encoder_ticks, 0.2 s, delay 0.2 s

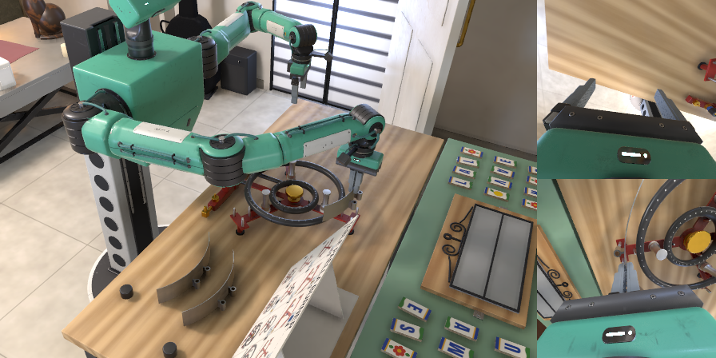R joints 95 0 -89 54 93 -94 143, 702 60 165, 0 -2 -100, -100 -2 0, 3. L joints 91 99 -79 133 -82 99 -134, 343 459 172, 0 0 -100, 19 -98 0, 110. Torso joints 559. Base. Camera 968 -973 1006, -36 70 -62, 88 48 3
3125,2046,1035,2666,3101,977,3680,3,3080,3170,1155,3561,1117,3172,519,110,559,0,0,2048

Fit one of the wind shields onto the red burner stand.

3103,2045,1030,2669,3085,996,3683,0,3080,3171,1155,3561,1117,3172,518,110,559,0,0,2048
